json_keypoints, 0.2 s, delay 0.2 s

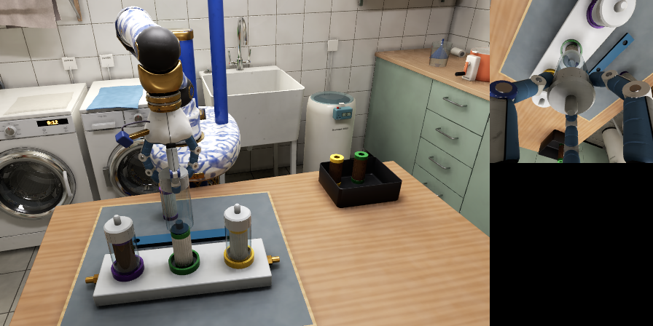R 623 9 1133, 0 0 -100, -99 -13 0, 51, tips 0 -34 146, 30 17 146, -28 17 145. Base. Camera 1278 70 1507, -88 11 -47, 13 99 -2
{"arm": {"points": [622.5, 8.7, 1252.7, 658.3, 13.2, 1132.9, 587.7, 3.9, 1132.6], "thumb": [0.0, -33.9, 145.6], "index": [29.7, 16.9, 145.7], "middle": [-28.4, 16.5, 145.5]}, "base": [0.0, 0.0, 0.000]}

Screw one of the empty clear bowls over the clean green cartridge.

{"arm": {"points": [622.5, 9.0, 1222.9, 651.0, 11.7, 1103.0, 595.0, 3.9, 1102.8], "thumb": [0.0, -16.4, 140.0], "index": [7.4, 2.3, 135.7], "middle": [-7.0, 4.4, 135.8]}, "base": [0.0, -0.1, 0.000]}
